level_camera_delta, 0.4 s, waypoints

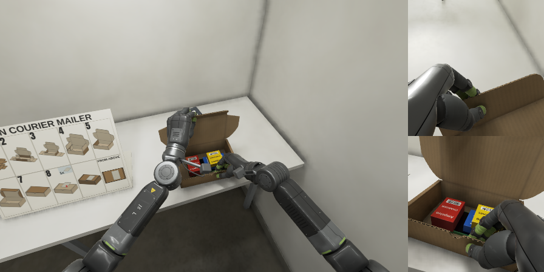R 53 609 401, -53 84 3, -23 -18 96, 0, tips 15 38 124, 20 51 125, 4 51 125, -13 51 122, -28 51 109. L -36 430 504, 28 35 89, 6 92 -38, 0, tips 16 -41 124, 20 -57 126, 4 -53 124, -13 -49 122, -28 -51 109. Base. Head -7 46. Camera 662, 0 72 70, 100 0 0

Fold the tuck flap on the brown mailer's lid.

R500500500500501500500t501517493i500492497m501496497r501496498l500499500 L500516493505500500500t498486495i500516494m500504498r501504498l501502499 B500500500 E500500
